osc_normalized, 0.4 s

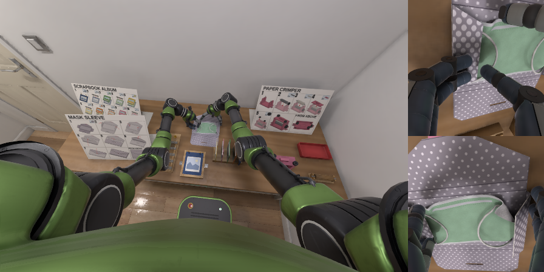R 684 16 32, 1 11 -99, -7 -99 -11, 126, tips 0 -75 146, 12 74 147, -12 75 147. L 625 120 30, 0 -34 -94, -2 -94 34, 10, tips 0 14 145, 12 -13 147, -12 -13 147. Base. Head 6 60. Camera 102 8 826, 49 5 -87, 10 -99 0

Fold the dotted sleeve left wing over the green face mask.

[-0.010, 0.040, 0.002, 0.000, 0.002, 0.054, -1.00, 0.000, 0.000, 0.000, 0.000, 0.000, 0.000, 0.000, 0.000, 0.000, 0.000, 0.000, 0.000, 0.000, 0.000, 0.000, 0.84, 0.000, 0.000, 0.000, 0.000, 0.004, -0.007, 0.000, 0.000, 0.000, 0.000, 0.000, 0.000, 0.000, 0.000]
